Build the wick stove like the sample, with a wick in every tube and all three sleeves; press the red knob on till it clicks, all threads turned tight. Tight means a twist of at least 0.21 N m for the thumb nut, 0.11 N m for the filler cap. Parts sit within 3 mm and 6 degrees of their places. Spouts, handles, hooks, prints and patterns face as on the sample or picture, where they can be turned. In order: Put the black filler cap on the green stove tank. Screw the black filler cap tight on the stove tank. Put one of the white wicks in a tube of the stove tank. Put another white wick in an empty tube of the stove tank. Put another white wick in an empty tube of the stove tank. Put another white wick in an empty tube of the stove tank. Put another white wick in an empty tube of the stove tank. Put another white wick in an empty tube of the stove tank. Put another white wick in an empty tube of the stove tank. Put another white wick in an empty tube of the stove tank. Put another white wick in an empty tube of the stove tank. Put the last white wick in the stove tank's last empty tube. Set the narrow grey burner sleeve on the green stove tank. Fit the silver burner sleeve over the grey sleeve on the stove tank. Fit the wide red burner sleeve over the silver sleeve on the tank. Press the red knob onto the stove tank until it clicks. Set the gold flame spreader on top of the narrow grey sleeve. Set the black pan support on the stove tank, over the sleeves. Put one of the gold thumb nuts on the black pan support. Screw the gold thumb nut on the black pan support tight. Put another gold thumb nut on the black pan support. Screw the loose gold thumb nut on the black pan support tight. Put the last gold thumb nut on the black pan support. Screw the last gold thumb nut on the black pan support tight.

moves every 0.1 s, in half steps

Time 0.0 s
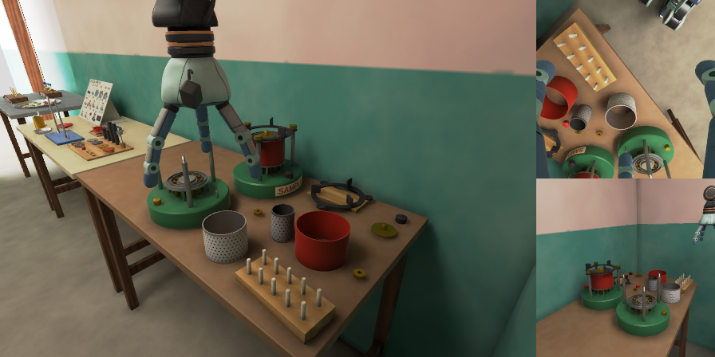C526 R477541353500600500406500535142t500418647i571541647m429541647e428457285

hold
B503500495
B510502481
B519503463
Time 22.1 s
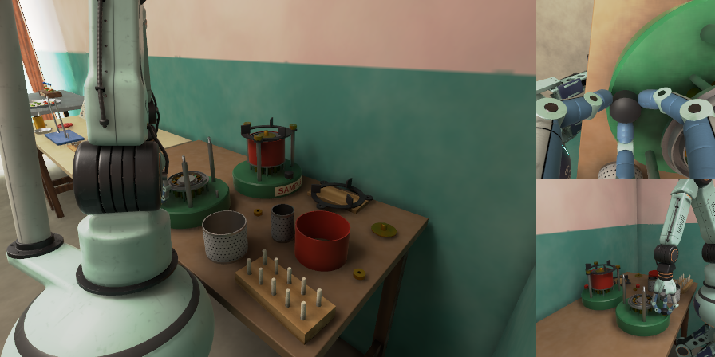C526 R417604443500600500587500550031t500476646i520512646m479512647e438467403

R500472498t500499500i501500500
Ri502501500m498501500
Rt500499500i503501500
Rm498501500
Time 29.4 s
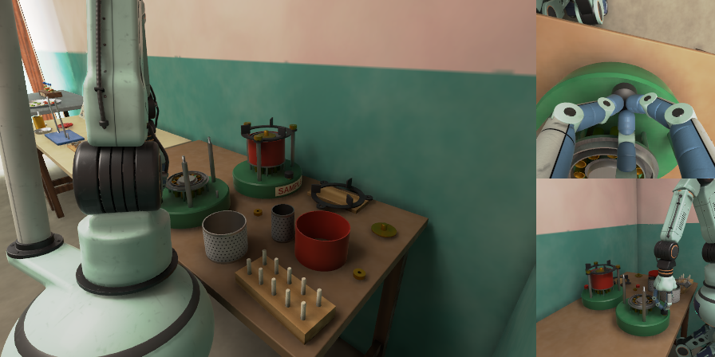C526 R417601444500600500462500592005t500489647i509504646m491506646e439466401

R500506498498616500500
R500508498498614500500m498498501
R500508498500616498500m498497500
R500508498500614498500i502504502
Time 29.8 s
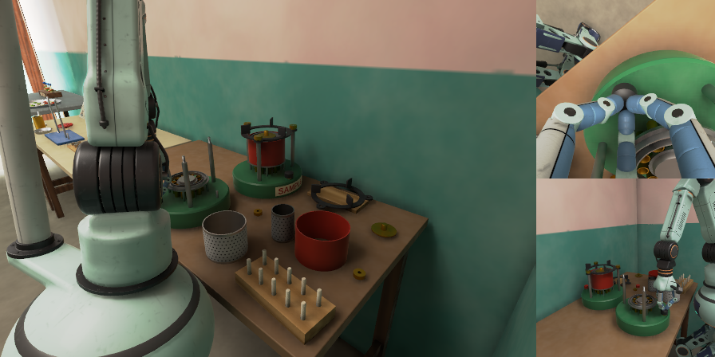C526 R417601444500600500543500590006t500489647i508505646m491507647e439466401

R500508498500614500500
R500508498500614500500i503504502
R498506498500606500500m499496500
R498502498500570500500i504504502
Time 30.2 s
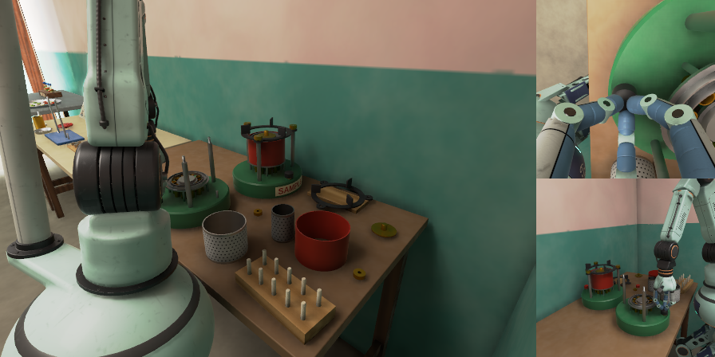C526 R417601444500600500595500531006t500489647i508506646m490507647e439466401

R500498498500520500500
R500498500500460500500m500497500
R500500500498414502500i501499500m501501500
R500500500498392502500i499497499m501502500
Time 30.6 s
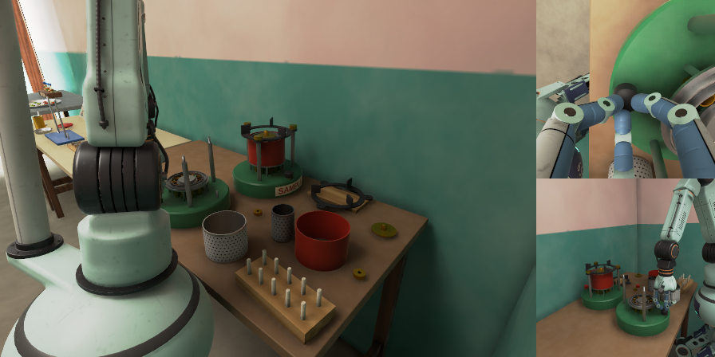C526 R417601443500600500591500542009t500489647i511509648m489503647e439466401

R500500500500388500500i498497499
R500500500500390500500
R500500500500388502500m500501500
R500500502500388502500
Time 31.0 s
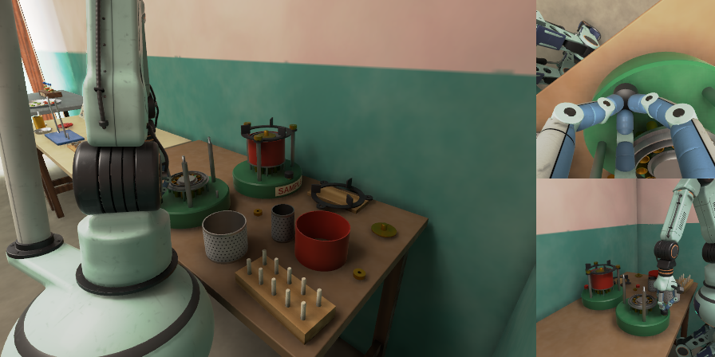C526 R417601443500600500530500595007t500489647i510506647m490505647e439465401

R500500500500388500500
R500500500500388500500
R500500500500388500500
R500500500500390500500
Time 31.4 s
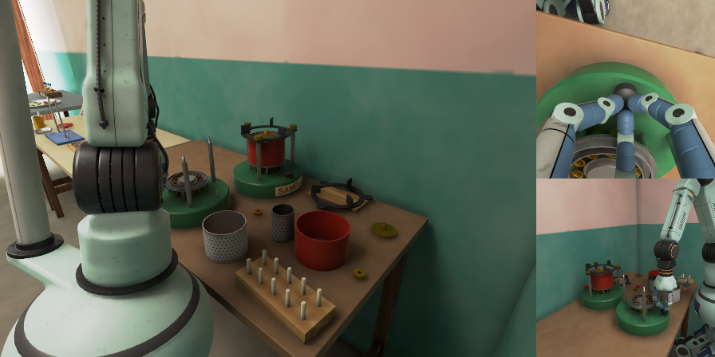C526 R417601443500600500441500580007t500489647i510506647m490506647e439465400

R500500500500390500500
R500500500500388500500
R500500500498388500500
R500500500498386500500
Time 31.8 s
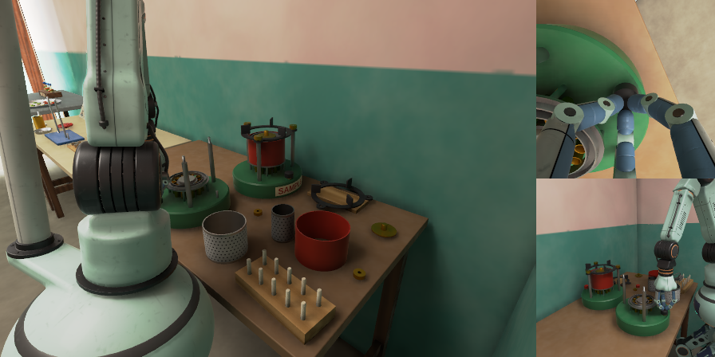C526 R417600443500600500401500510007t500489647i510506647m490506647e439465401

R500500500500396500500
R500500500500436500500
R500500500500476500500
hold
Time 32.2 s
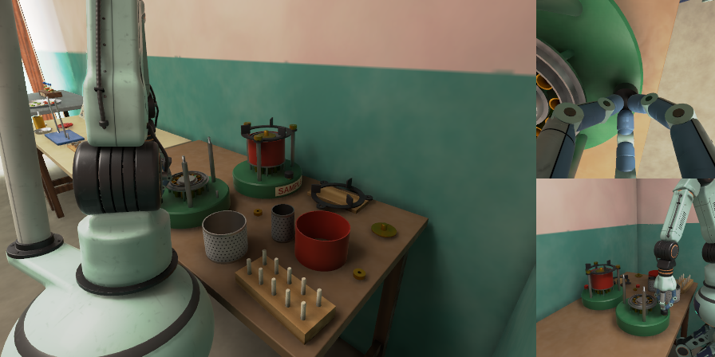C526 R417601443501600500408500461007t500489647i510506647m490506647e439466401

hold
R500504500
R500508500500508500500
R500508500500548500500
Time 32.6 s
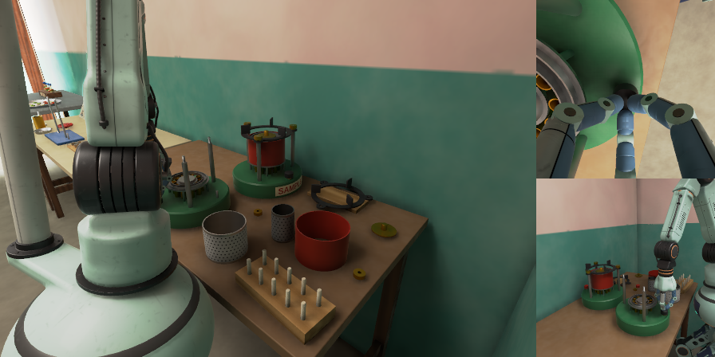C526 R417601443500600500407500463006t500489647i509505646m490505647e439466401

R500508500500590500500
R500508500500608500500
R500508500500614500500m500499500
R502508500500612498500i499503501
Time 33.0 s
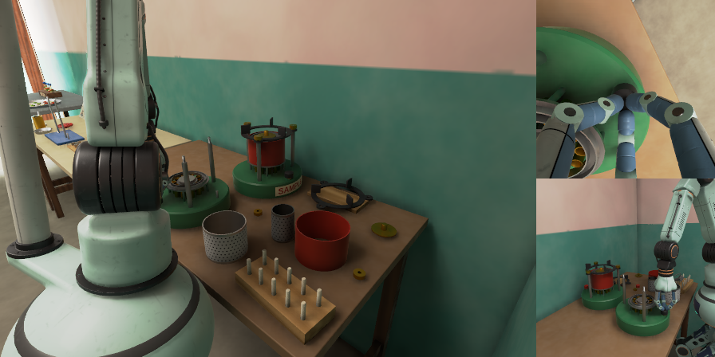C526 R416601443500600500403500524006t500489647i510503646m490506646e439466401

R502508500500614498500
R500508500500614500500i499504501m500498500
R502508500500614500500
R502508498498614498500i499504501
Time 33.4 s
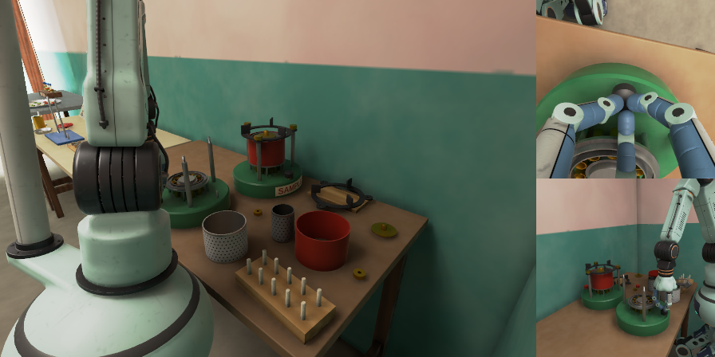C526 R417601444500600500463500593007t500489647i510505647m490506646e439466401

R500506498498612498500
R500506498500614500500
R500508498500614500500i499503500m500497500
R500506498500614500500
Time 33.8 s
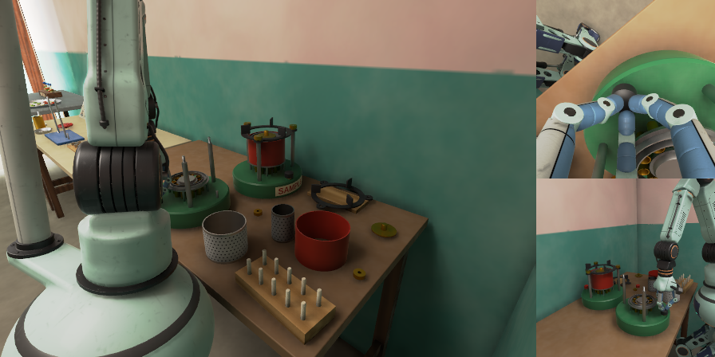C526 R417601444500600500544500590007t500489647i510507647m490507646e439466401

R500506498500614500500
R500506498500614500500i499500500m500496501
R498506498500606500500i500498500
R498502498500566500500
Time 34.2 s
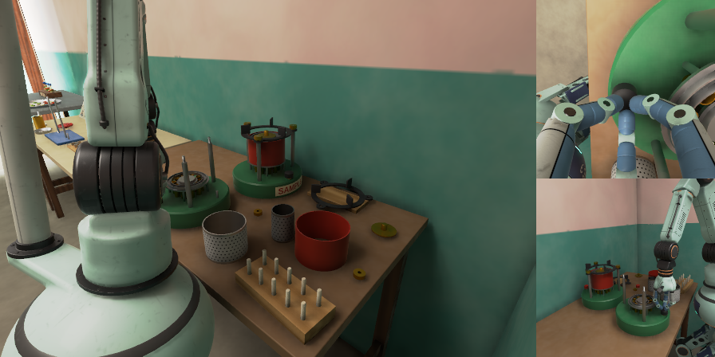C526 R417601443500600500595500530007t500489647i509508647m491507647e439466401

R498498500500518500500i500497499m499496500
R498498500500460500500m499496500
R498500500500414502500i500499500m500497499
R500500500498392502500m500501499
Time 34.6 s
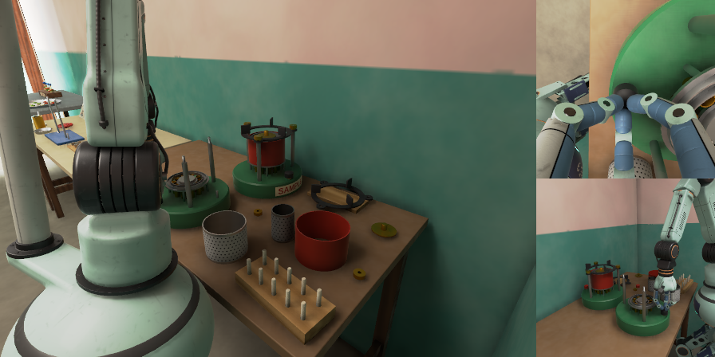C526 R417601443500600500586500551006t500489647i509505646m490503647e439466401

R500500500500388500500m500502499
R500500500500386500500m500503500
R500500500500388500500
R500500500500388502500
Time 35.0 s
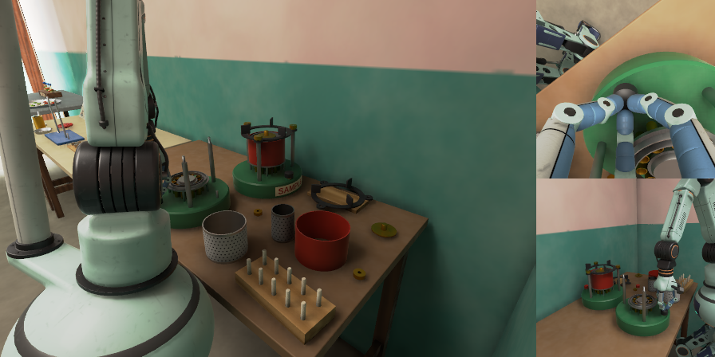C526 R417601443500600500521500598006t500489647i509505647m490505646e439466401

R500500500498388502500
R500500500498388500500
R500500500500388500500
R500500500500388500500
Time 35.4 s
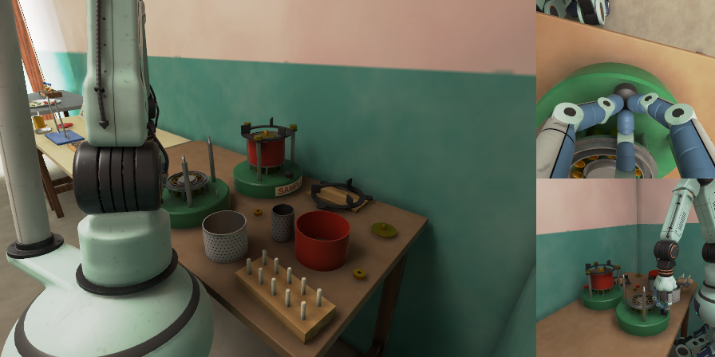C526 R417601443500600500441500581006t500489647i509505647m490505646e439466401

R500500500500388500500
R500500500500388502500
R500500500500388502500
R500500500500390500500
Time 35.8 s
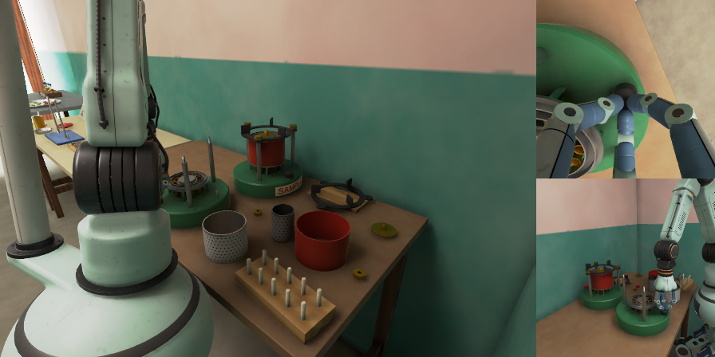C526 R417601443500600500401500510006t500489647i509505647m490505646e439466401

R500502500500396500500
R500506500500434500500
R500508500500484500500
R500508500500542500500
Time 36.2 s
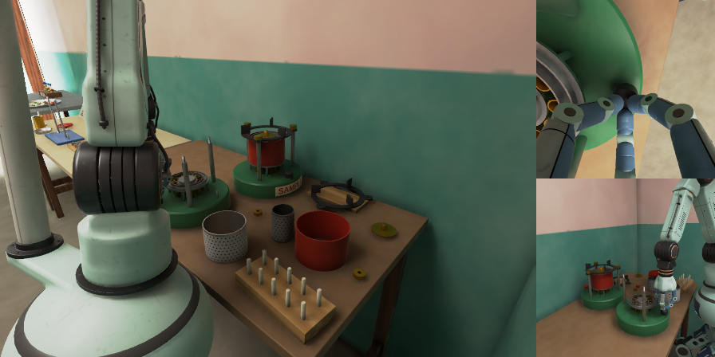C526 R417601443500600500407500463006t500489647i509505646m490505646e439466401

R500508502500588500500
R500508502500608498500
R502508500500614498500i500502500
R502508500500616498500i499503501
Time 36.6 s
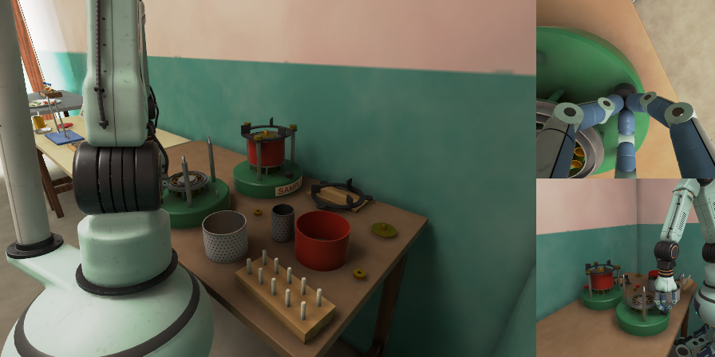C526 R416601443500600500406500534006t500489647i510504646m491506646e439466401

R502508500500614500500
R500506500500614500500i499503501m499499501
R502506500500616498500i499504501
R502508500500614498500
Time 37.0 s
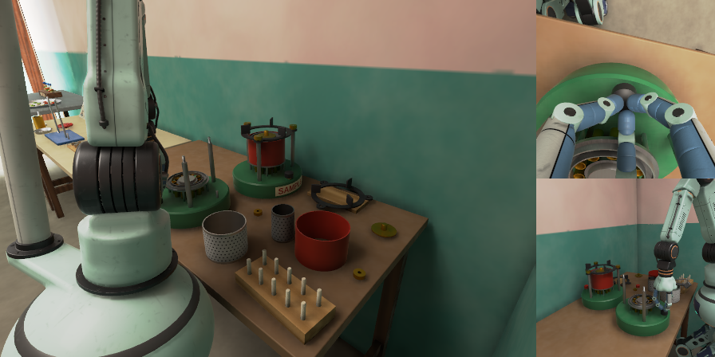C526 R417601444500600500462500592006t500489647i510505647m491506646e439466401

R502506498500616500500m499498501
R500506498500614500500i499503500
R500506498498614500500
R500506498498614500500m499498501
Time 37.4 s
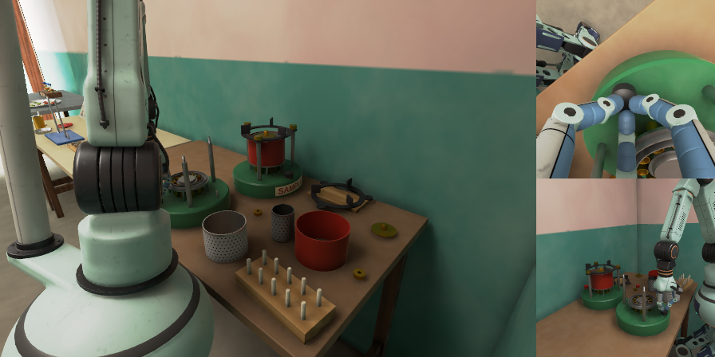C526 R417601444500600500543500590007t500489647i509508647m491507647e439466401

R500508496500616500500i501498500
R498506498500614500500m498496501
R498506498500608500500
R498508498500570500500m498495500
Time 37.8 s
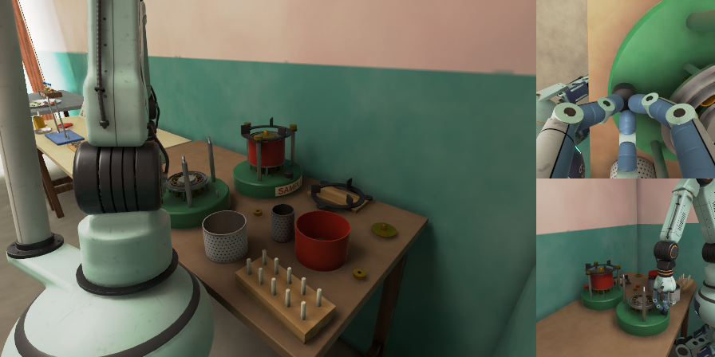C526 R417601443500600500595500531007t500489647i510506647m491508647e439466401

Rm498494500
R496506500i499500500
hold
Rt500494500i504503500m494498499
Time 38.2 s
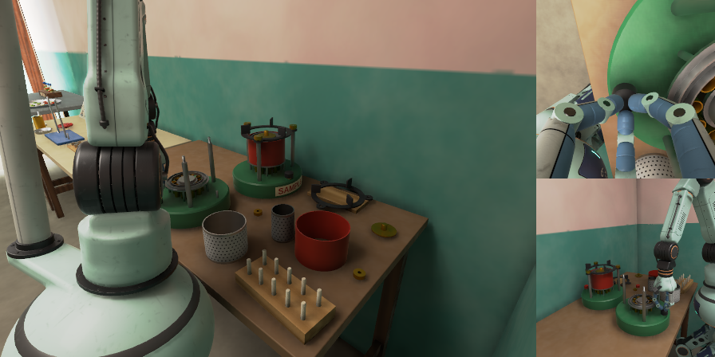C526 R417601443500600500598500520008t500489647i510506647m489506648e439466401

R498502500t500484500i515509499m483504498
R498498500500496500500i518510499m481506498
R500494500500466500500i512507500m489508500
R500496500500432502500i504502501m498505501
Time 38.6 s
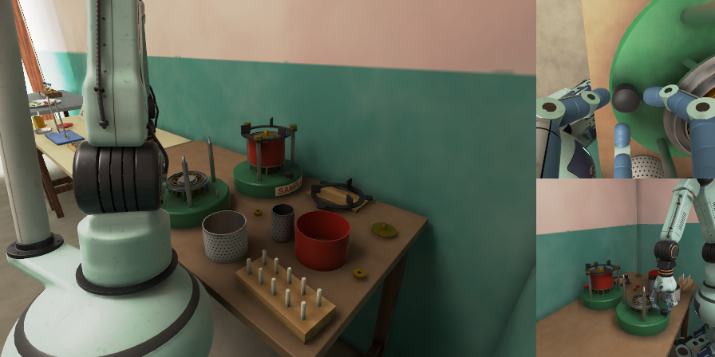C526 R417601443500600500593500537041t500473647i526515646m473512646e439466401

R500500500500416502500i499499501m503503501
R500500500500412500500
R500500500500412500500
R500500500500420500500
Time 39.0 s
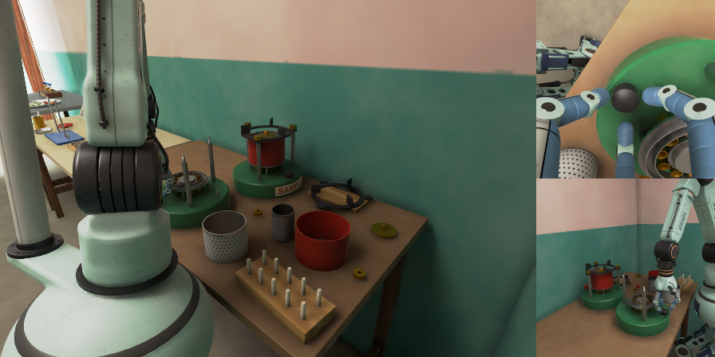C526 R417601443500600500551500586039t500473647i524514647m476514647e439466401

R500500500500450500500
R500504500500482500500
R500516500
R500524500
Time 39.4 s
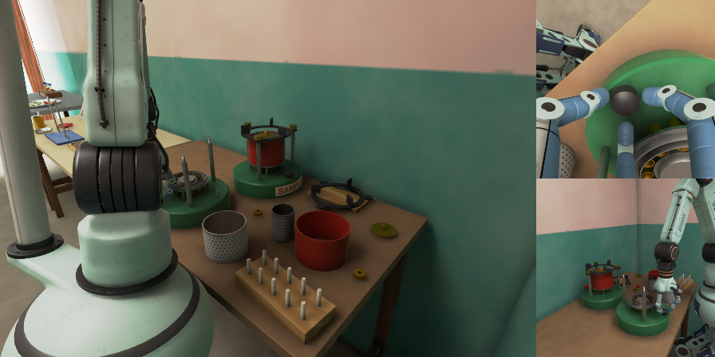C526 R417603443500600500538500593039t500473647i524514647m476514647e438466402

R500518500
hold
hold
hold
Rt500505500i495497500m504497500
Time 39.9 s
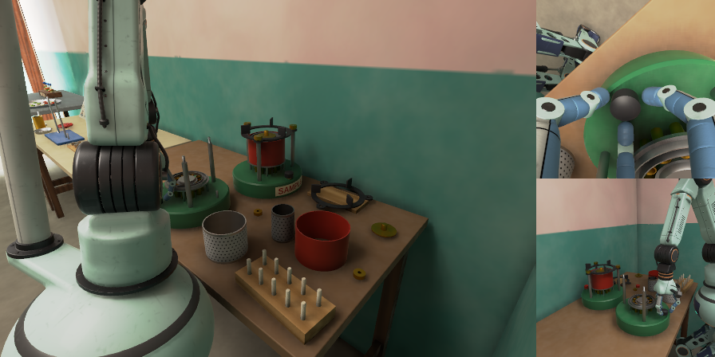C526 R417605443500600500538500593039t500473647i524514647m476514647e438467404

hold
R500500500500502500500t500505500i495497500m505497500
Rt500501499i498499499m502499499
Rt500507497i490495495m509495496
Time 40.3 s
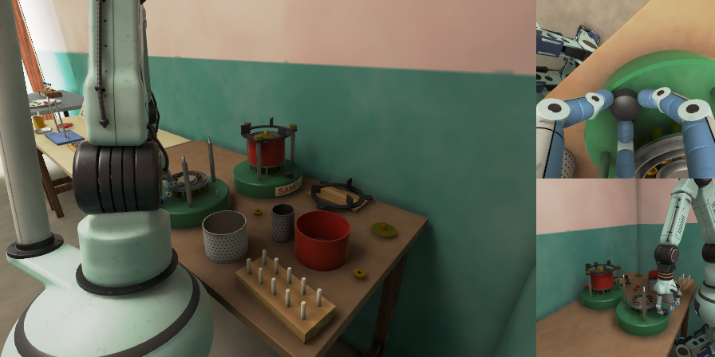C526 R417605443500600500539500592030t500477647i520511647m480511647e438467404

R500500500500502500500t500514494i482490490m517490491
R500500500500520500500t500518492i478487487m522487487
R500500500500540500500i479488488
R500500500500550500500
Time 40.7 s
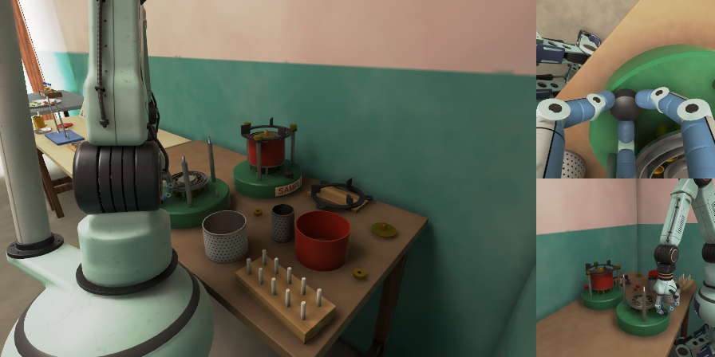C526 R417605443500600500548500588026t500479646i518509646m482511646e438467404

R500500500500552500500i478490488
R500498500500552500500m519486488
R500498500500550500500
R498500500500550500500i477491488m517484489
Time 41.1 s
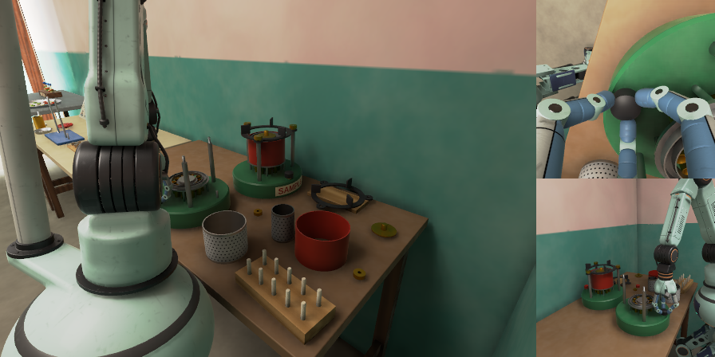C526 R417605443500600500577500564026t500479646i519508646m484513645e438467404

R498500500500548500500
R500498500500530500500i476493487m516482488
R500498500
Ri475496488m515479488
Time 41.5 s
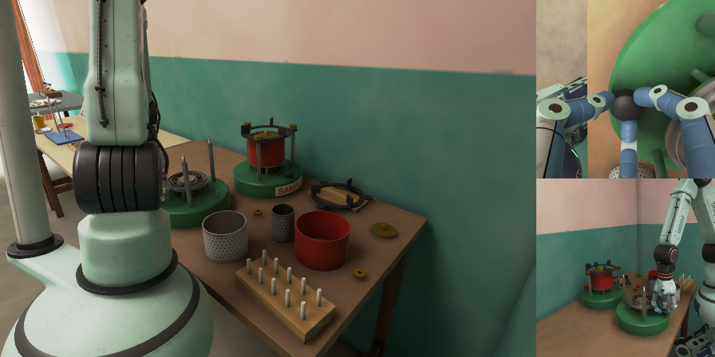C526 R417605443500600500591500541026t500479646i520506645m484514646e438467404

hold
hold
Ri475498488m514478488
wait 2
Ri474499488m515478488
hold
R500498498
hold
Rt500508496i488497495m510491495
Rt500499500i500499500m501500500
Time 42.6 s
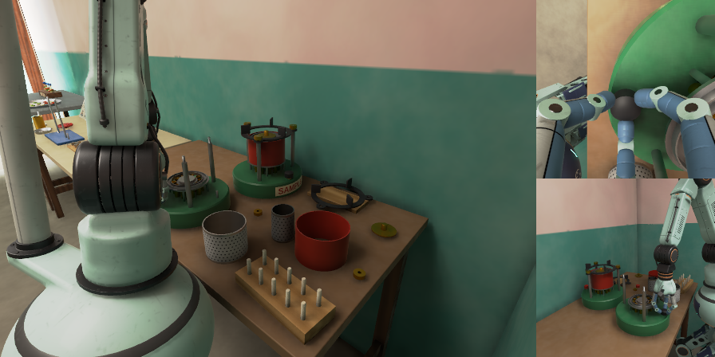C526 R417605443500600500591500542026t500479646i519508646m482511646e438467404

R500498498500500500500t500498500i502501500m498501500
Rt500496500i503502500m496502500
R500500500500476500500t500496500
R500500500500438500500t500497500i501502500
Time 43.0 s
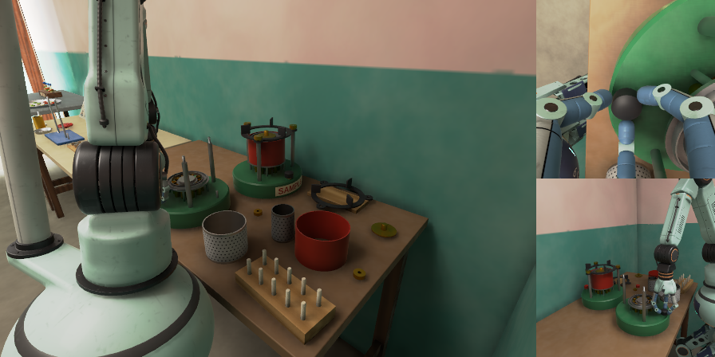C526 R417604443500600500590500544033t500476646i523509646m479513646e438467404

R500500500500410500500i501502500m498500500
R500500500500402500500t500499500i501503500m498500500
R500500500500422500500t500499500i501503500
R500500500500462500500
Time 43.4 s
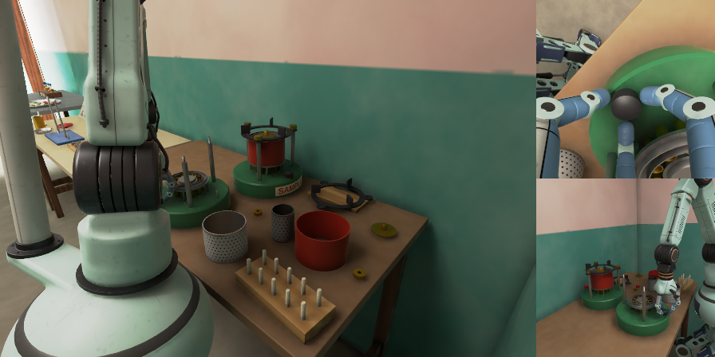C526 R417604443500600500541500591038t500473646i524512646m477514646e438467404

Rt500499500i500502500
hold
hold
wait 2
R500502502
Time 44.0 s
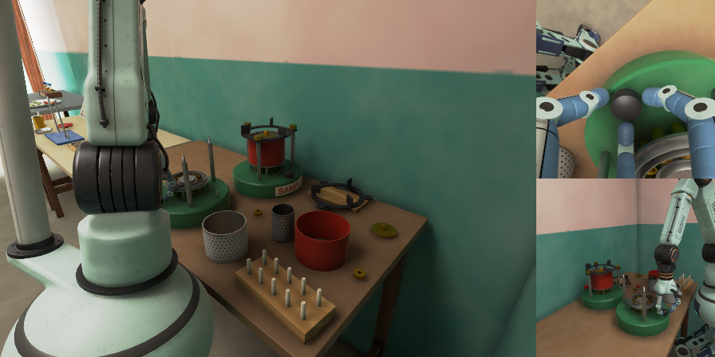C526 R417604443500600500538500593039t500472646i524514646m476514646e438467404

hold
R500500500
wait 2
Rt500504500i496498500m504498500
R500500500500502500500
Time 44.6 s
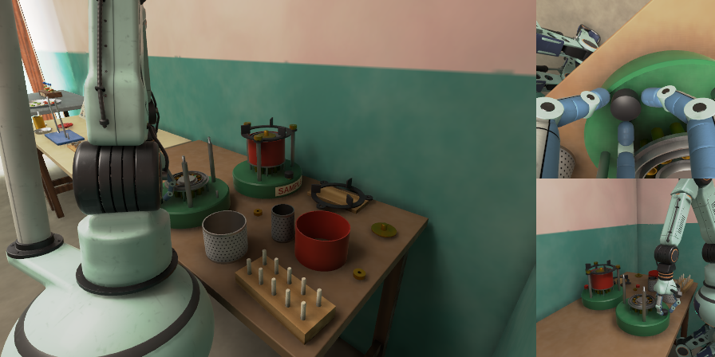C526 R417605443500600500538500593035t500474646i522513646m478513646e438467404

Rm504498500
Rt500504500i496498500m504497500
hold
R500500500500504500500t500501500i498499499m503498499
R500500500500520500500t500506497i491494495m510494495
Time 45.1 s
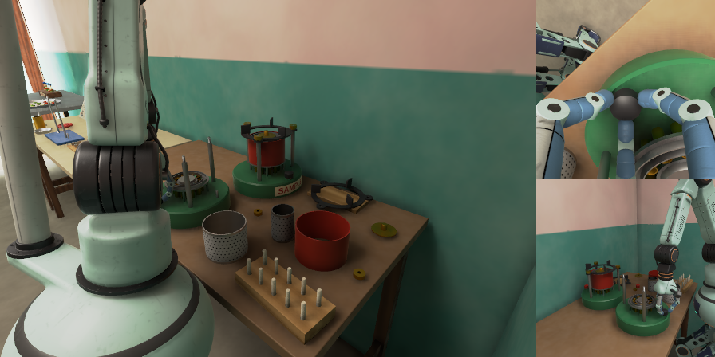C526 R417605443500600500540500592029t500478646i519511647m480512647e438467404

R500500500500540500500t500512494i484490491m517490490
R500500500500548500500t500511495i484492492m516490491
R500500500500550500500t500511495i483494492m515489491
R498500500500552500500t500512495i480495491m515486491
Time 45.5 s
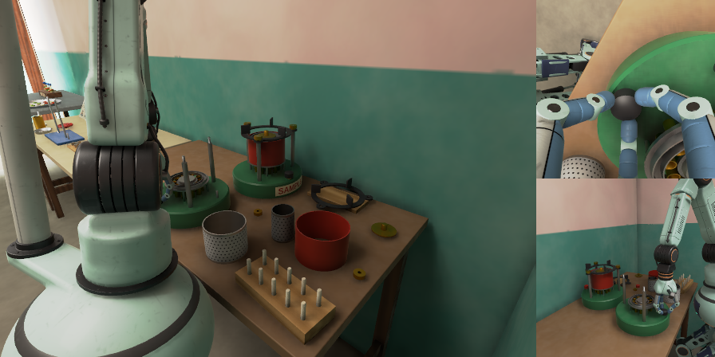C526 R417605443500600500567500574027t500479645i520507645m485514645e438467404

R498500500500548500500t500514493i477495489m515482489
R500498500500530500500t500515493i476496489m516479488
Ri476498489m514477488
Ri475500489m514476488
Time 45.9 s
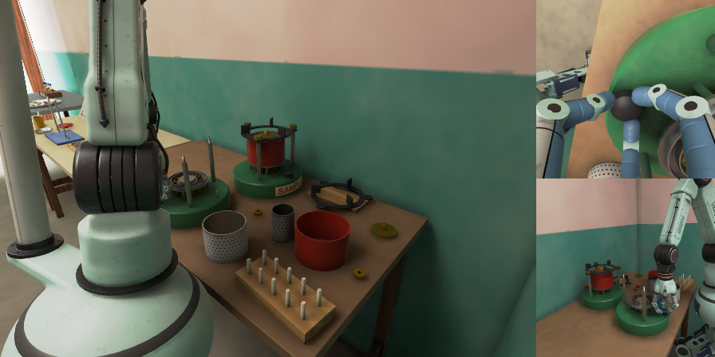C526 R417605443500600500582500558026t500480645i520505645m486516645e438467404

R500500500500502500500
Ri475501489m513475488
Rt500511495i481498492m513482491
R500498498t500504499i493500498m504494498
R500498500500500500500t500499500i501501500m500501500
R500498500t500497500i502502500m498502500
R500494500500502500500t500495500i504503500m496502500
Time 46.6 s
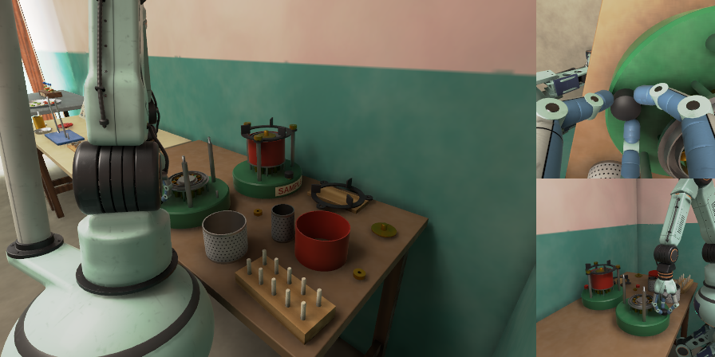C526 R417604443500600499582500558030t500477646i522505645m484518646e438467404

R500484500t500493500i505507500m492500500
R500474500t500495501i504507501m492498501
R500472500t500497501i502506501
R500476500m497498500
